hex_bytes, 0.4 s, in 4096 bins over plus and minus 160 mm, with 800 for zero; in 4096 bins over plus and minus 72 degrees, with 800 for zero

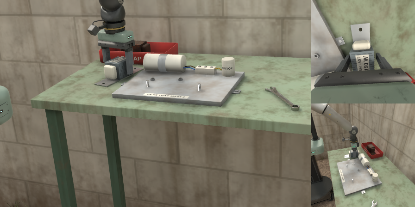R -153 480 1542, 0 100 0, -81 0 59, 78. Camera 1388, -3 37 93, 100 8 0

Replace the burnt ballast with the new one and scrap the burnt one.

8017FE80A800800800A77
